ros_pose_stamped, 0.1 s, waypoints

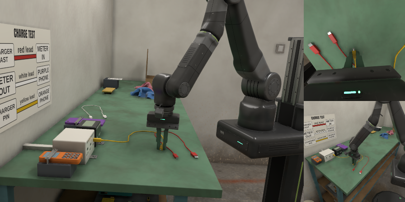R 506 52 13, 0 0 -100, 89 -45 0, 10. Base. Camera 849 893 368, -32 -92 -21, -95 32 6
pose: {position: {x: 0.5060, y: 0.0515, z: 0.0130}, orientation: {x: 0.851, y: 0.525, z: -0.001, w: 0.000}}
gripper: {position: 0.0099}
base: {forward: 0.0000, left: 0.0000, turn_left: 0.000}

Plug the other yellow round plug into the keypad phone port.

pose: {position: {x: 0.5187, y: 0.0578, z: 0.0430}, orientation: {x: 0.888, y: 0.460, z: -0.002, w: 0.000}}
gripper: {position: 0.0000}
base: {forward: -0.0002, left: 0.0001, turn_left: 0.000}
